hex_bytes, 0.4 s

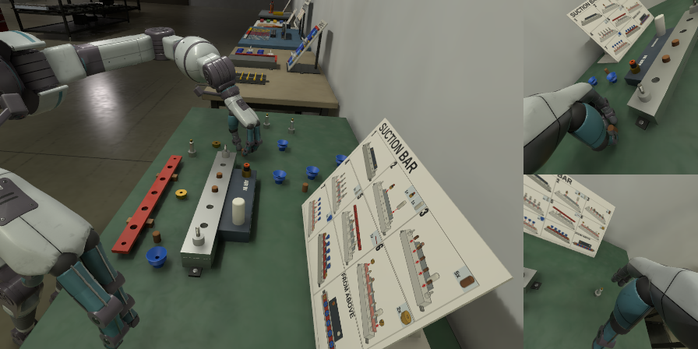R -202 317 210, 0 100 0, 92 0 -39, 119, tips 21 -14 152, 30 130 154, 6 130 155. L -37 465 880, 0 100 1, -83 0 56, 13, tips 21 -41 153, 34 -76 155, 9 -74 155. Base. Camera 497, 3 54 84, 100 -5 0

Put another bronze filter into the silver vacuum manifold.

8008008008008008000008008008008008008008008008007FD802819800800800F258037FC80380181380280181C7F8800800800
